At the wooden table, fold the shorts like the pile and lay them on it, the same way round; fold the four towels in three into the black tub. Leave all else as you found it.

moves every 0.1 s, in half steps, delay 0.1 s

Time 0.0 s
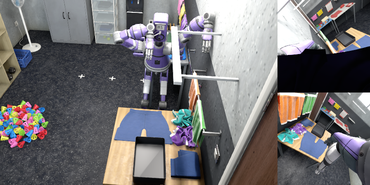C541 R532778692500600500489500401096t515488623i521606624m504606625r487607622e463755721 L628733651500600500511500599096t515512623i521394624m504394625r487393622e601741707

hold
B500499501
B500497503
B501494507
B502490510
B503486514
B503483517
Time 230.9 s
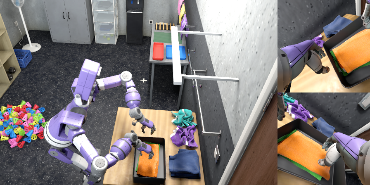C541 R524870511500600500600500491043t515518624i521576625m504576625r487576621e453817453 L529870562500600500400500509043t515482624i521424626m504425625r488425621e485793632

B517538505
B517539505
B516538505
B516538505
B516536504
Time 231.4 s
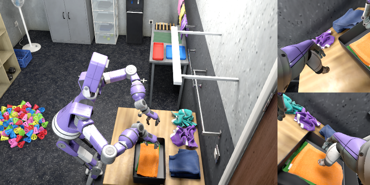C541 R535870533500600500600500493043t515518624i521576625m504576625r487576621e465817474 L539870584500600500400500507043t515482624i521424626m504425625r488425621e493793654

B515535504
B514533504
B513531504
B512527504
B511523503
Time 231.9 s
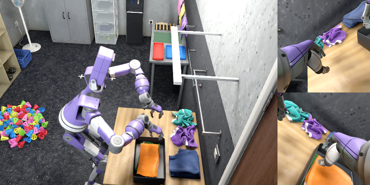C541 R544870552500600500600500494043t515518624i521576625m504576625r487576621e475817491 L547870603500600500400500506043t515482624i521424626m504425625r488425621e500793672

B509520503
B507516502
B504511501
B502505501
hold
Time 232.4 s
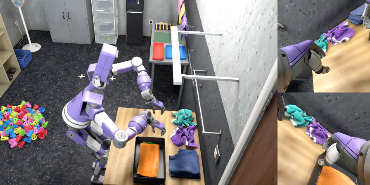C541 R547870561500600500600500495043t515518624i521576625m504576625r487576621e479817499 L550870612500600500400500505043t515482624i521424626m504425625r488425621e503793680

hold
hold
hold
R507500512499498498500t500502500i500498500m500498500r500498500 L510502513500498500500t500498501i500503500m500502500r500502500
R517500525501496497500t500505500i500495500m500495500r500495500 L521502527501496497500t500497500i500504499m500501500
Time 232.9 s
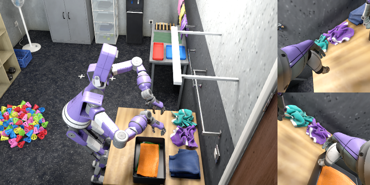C541 R548870561500600500600500495042t515518624i521575625m504575625r487576621e480817500 L551870612500600500400500504042t515482624i521425626m504425625r488425621e503793680

R527502538501494497500 L534506543500494496500t501486498i500509498m500504499r500502500
R535504549500494496500i500495500m500495500r500495500 L543508554500494496500t500498500i500502500m500501500
R540504557499492494500t500503500 L550510561500492496500t501490498i500505499m500504499e491508524
R544506563500492493500t500503500 L553512566500490496500t500505501i501496501m500500501e492508521
R545508564500492493500i500498500 L555512567501490495500e492510518
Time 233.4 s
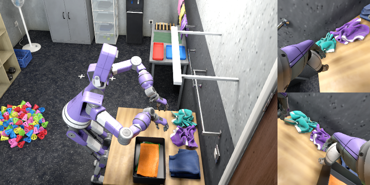C541 R557871574504600500600496502030t515524624i521569625m504569625r487569621e488820510 L562872626504600500400504498027t516473623i521432625m504429625r488427621e501795686

R546510566501494495500t501511498i500493499m500496499 L555514563501488495500e495514512
R542512564500496496500t500501500i500499500m500499500 L553514559500486493500i500499500e496514509
R538514557500496496500t500508498i500496499m500497499 L547514553500486496500e497514506
R532512546500496496500t499496501i500504500m500502500 L540510544500488496500e502512499
R522512534501498497500 L527508531501492497500
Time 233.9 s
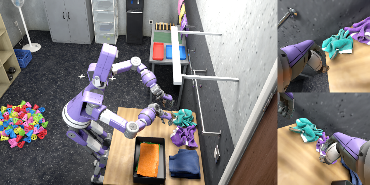C541 R568874589508600500600492506020t515531623i521565625m504566624r487569621e497823525 L576876641508600501401508486036t515479624i521428625m504428626r488427621e500798688

R512506521m500502501 L514506515
Ri500501501 L505502504
hold
hold
hold
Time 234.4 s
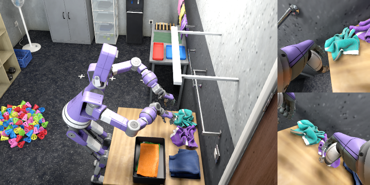C541 R570875592509600501599491507027t515526624i521568626m504568625r487569621e498823528 L578876643508600501402508485036t515479624i521428625m504428626r488427621e500799688

hold
L508504493500496500500
L515508486499494503500
L520516479499490503500
L524522477499488503500
L525528479499486505500
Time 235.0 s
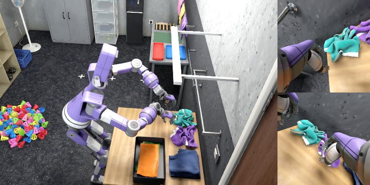C541 R570875592509600501599491507027t515526624i521568626m504568625r487569621e498823528 L581879640507600501402507479036t515479624i521428625m504428626r488427621e503802681

L523532480499486505500
L516536484499488505500
L510540489498492504500
L509540495499496503500
L505540497499496503500
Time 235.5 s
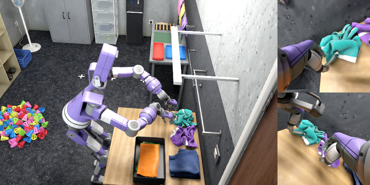C541 R570875592509600501599491507027t515526624i521568626m504568625r487569621e498823528 L585888636502600500405502469036t515479624i521428625m504428626r488427621e506811670

L503534498e503518477
L501526497
L500512500500500500500
L500504500
hold
